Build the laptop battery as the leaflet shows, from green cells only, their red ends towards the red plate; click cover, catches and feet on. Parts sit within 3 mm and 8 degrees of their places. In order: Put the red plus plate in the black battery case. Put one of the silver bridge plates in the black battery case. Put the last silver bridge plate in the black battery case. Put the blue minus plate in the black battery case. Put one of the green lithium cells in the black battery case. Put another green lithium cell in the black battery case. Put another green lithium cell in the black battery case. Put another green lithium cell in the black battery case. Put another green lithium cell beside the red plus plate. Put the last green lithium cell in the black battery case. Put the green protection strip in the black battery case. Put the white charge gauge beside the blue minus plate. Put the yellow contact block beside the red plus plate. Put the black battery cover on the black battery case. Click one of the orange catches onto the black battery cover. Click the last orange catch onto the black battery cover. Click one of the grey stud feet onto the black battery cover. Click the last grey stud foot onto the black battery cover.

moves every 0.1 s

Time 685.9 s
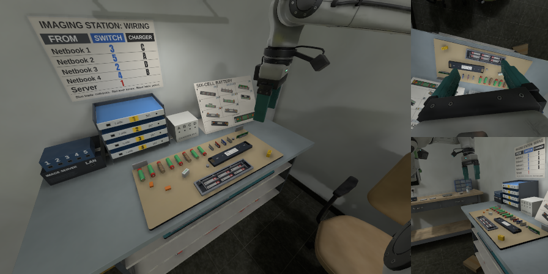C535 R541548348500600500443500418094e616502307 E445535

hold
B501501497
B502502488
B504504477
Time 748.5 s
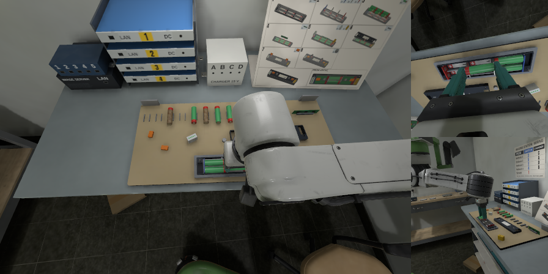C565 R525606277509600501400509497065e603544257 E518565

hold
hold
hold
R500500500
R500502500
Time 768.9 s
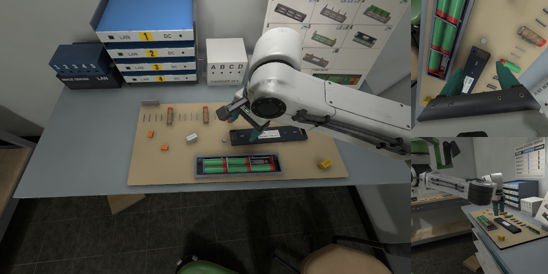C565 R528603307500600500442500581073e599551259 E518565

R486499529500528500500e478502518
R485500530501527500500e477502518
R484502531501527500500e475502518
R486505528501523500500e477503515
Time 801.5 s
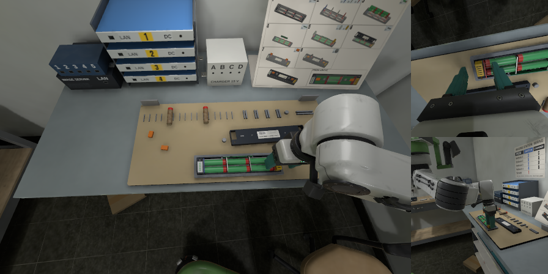C565 R553611280500600500400500496061e622546228 E518565

hold
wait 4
R499499499
R499498500500499500500
R500492502500493500500
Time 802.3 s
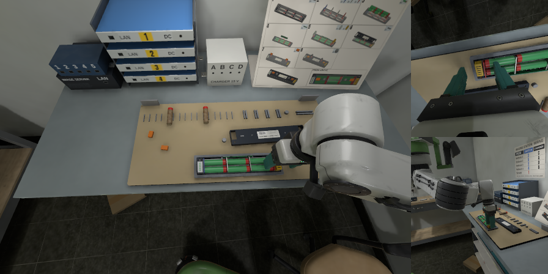C565 R553610280500600500400500495061e622546228 E518565

R500487505500486500500
R499487510500479500500
R499490516500474500500
R499494517500471500500
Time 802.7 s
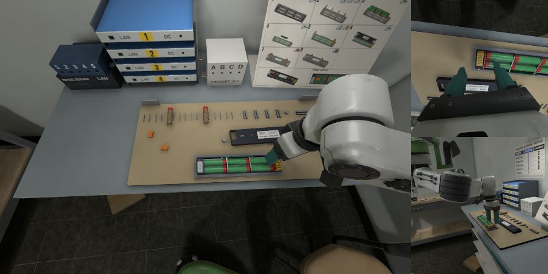C565 R553605285500600500407500462061e621540232 E518565

R499497516500470500500
R499498516500470500500e495489513
R499499516500471500500e495487513
R499499516500471500500
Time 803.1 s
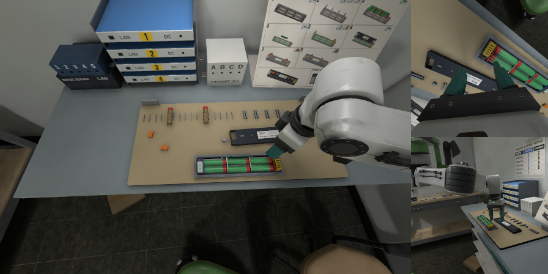C565 R552605292500600500432500427061e619535237 E518565

R499500515500471500500
R499499516500470500500
R499499516500470500500
R499500517500470500500
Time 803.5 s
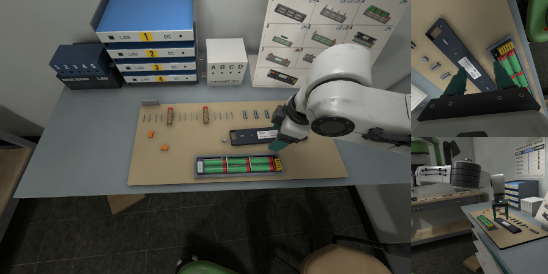C565 R552605299500600500470500405061e617533242 E518565

R499501517500471500500
R499504517501473500500e493496511
R499507514501477500500e494498509
R500506508500486500500
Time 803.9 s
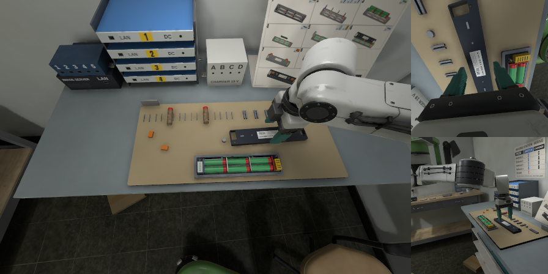C565 R552607305500600500506500400061e614532247 E518565

R500502503500495500500
hold
hold
hold
R500508500
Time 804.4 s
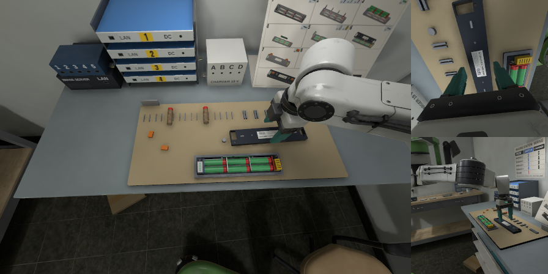C565 R552607306500600500508500400061e613532247 E518565

R500516500
R500517499
R499513499
R500510500
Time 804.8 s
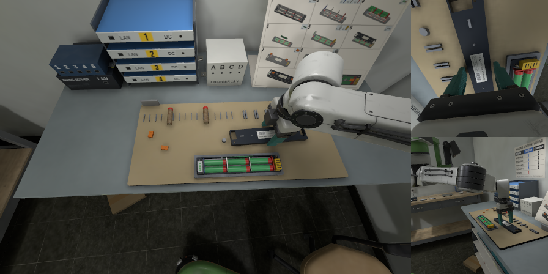C565 R552614305500600500508500400061e613536247 E518565

R500508500
hold
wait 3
R500500500500500500478
hold
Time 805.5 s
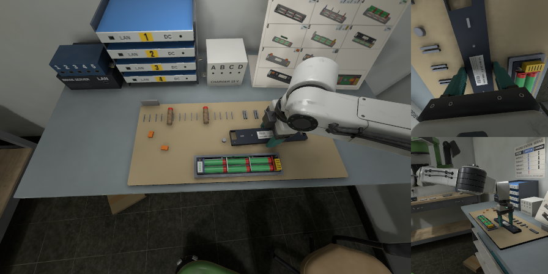C565 R552616306500600500508500400061e612538247 E518565

hold
hold
hold
hold
R500498500500501500500
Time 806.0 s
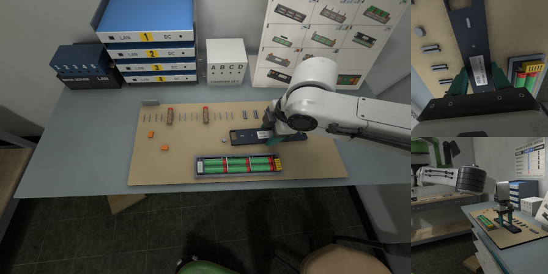C565 R552616306500600500508500400052e612538248 E518565

R500491500500504500500
R499484499500509500500
R497482497500518500500e502491499
R495484495500526500500e501493500
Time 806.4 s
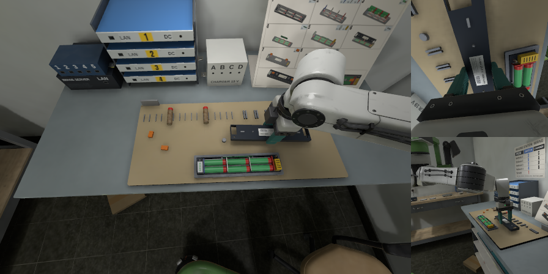C565 R551611305500600500493500400052e613535247 E518565

R493486493500530500500
R492489492500531500500
R490492492500531500500
R490495491500531500500
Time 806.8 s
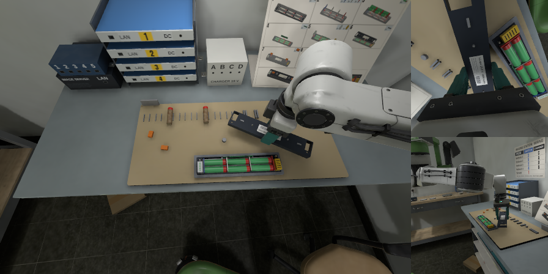C565 R548606302500600500450500413052e613535247 E518565

R490496491500531501500e500505499
R491496491500531501500e500504499
R491497491500530500500e499506500
R491498492500530500500e498507501
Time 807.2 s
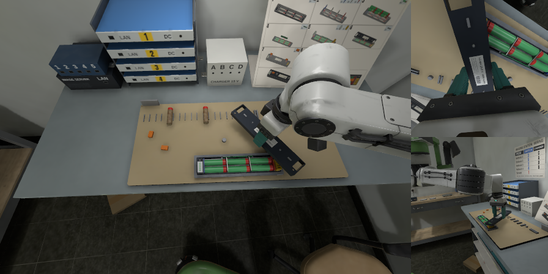C565 R544604298500600501417500444052e613538247 E518565

R491499492500531500500e498508501
R491499492500531500500e498509501
R490499491500530500500e497508502
R491499492500530500500
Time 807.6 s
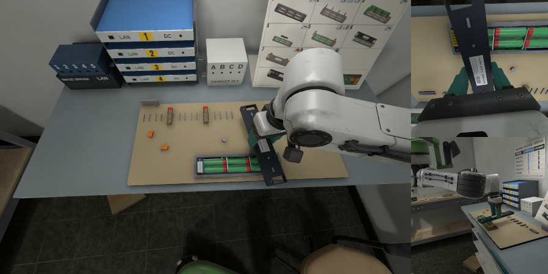C565 R540604295500600501401500486052e612541247 E518565

R491499492500531500500
R491499491500531500500
R490500491500531500500
R490500491500531500500e496510502
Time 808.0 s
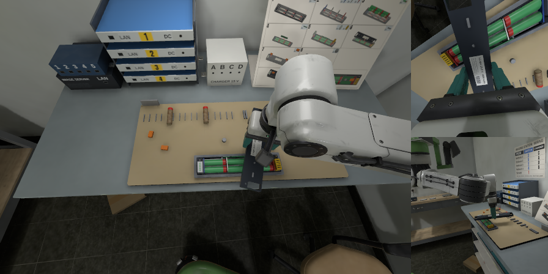C565 R536604291501600501405500531052e610546248 E518565

R491500492501531500500e496508502
R491499491501531500500
R490500490500530500500
R490500491500530500500
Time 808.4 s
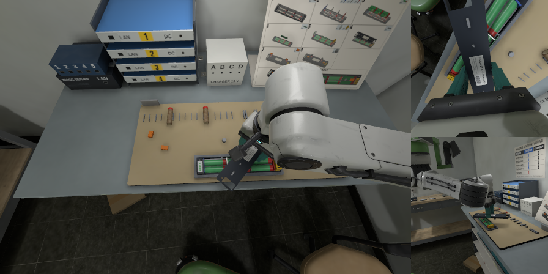C565 R532604287501600501429500570052e608551249 E518565

R490500491500531500500
R489500490500531500500e493511503
R489501489500531500500e491511504
R489503489500530500500e491513503
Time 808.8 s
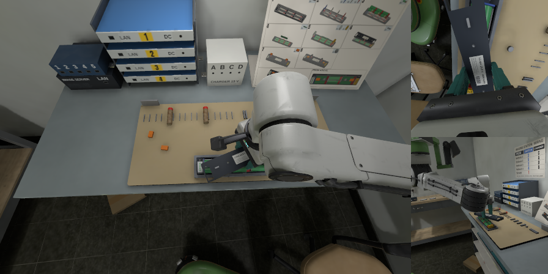C565 R527604283502600501467500594052e605556250 E518565

R491506491500525500500e492514501
R494509494500519500500e489528494
R497507496500512500500e489533490
Re493519494
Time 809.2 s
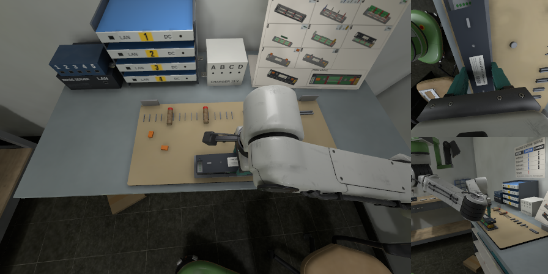C565 R524607280502600500496500600052e601567248 E518565

R500500500
hold
hold
hold
R500501500502500500500
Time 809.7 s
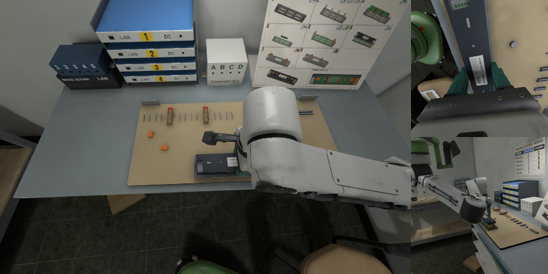C565 R524608280502600501496500600052e600568248 E518565

R499502500503500500500
R499502499503500500500
R500502499503500500500
R501502500
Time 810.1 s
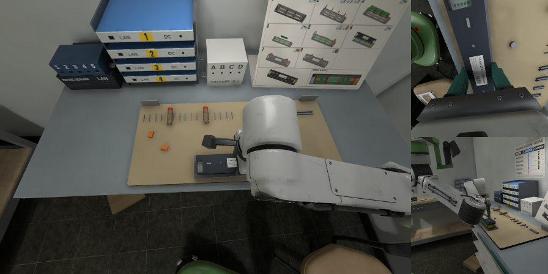C565 R524609280502600505496495600052e601569246 E518565

R501502500
R501503500501500501500
hold
R500502500501500501500
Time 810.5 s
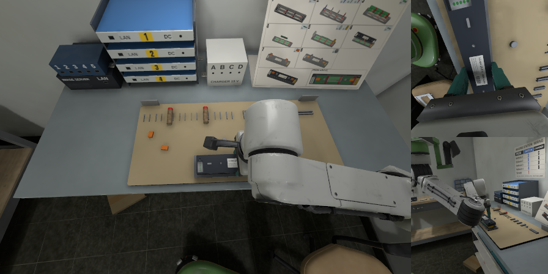C565 R525610280501600506496494600052e602570245 E518565

R500502500501500501500
R500501501501500501500
hold
R500501501498500500500
